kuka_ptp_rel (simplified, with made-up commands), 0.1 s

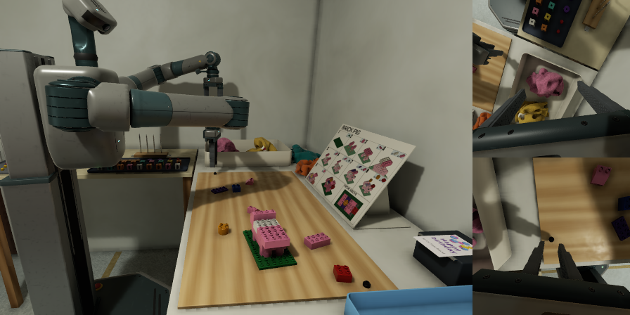R joints 86 -10 -93 86 -94 88 119, 488 204 62, 0 0 -100, -39 -92 0, 34. L joints 122 67 -104 99 -76 103 -128, 539 480 291, 0 0 -100, -35 94 0, 128. Torso joints 636. Base. Camera 279 -931 429, 26 92 -28, 96 -27 2

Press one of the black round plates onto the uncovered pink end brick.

R: PTP_REL {A1 -0.43, A2 -0.04, A3 -0.38, A4 -0.19, A5 -0.39, A6 -0.33, A7 -0.10}
